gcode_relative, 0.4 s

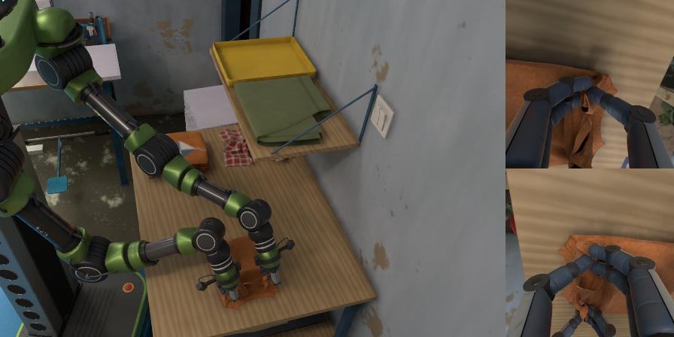R 623 -202 886, 5 14 -99, -62 78 8, 0, tips 0 -5 141, 12 7 144, -12 7 144. L 746 -138 883, 15 5 -99, 47 -88 3, 0, tips 0 5 141, 12 -7 143, -12 -9 145. Base. Camera 679 -888 2057, -1 72 -70, 100 8 6

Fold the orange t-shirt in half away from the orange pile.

T1 G91 G1 X0.2 Y0.2 Z-1.5 A-0.2 B0.2 C0.0 S0.0
T2 G91 G1 X1.1 Y-0.4 Z-1.3 A-0.3 B-0.2 C-0.1 S0.0
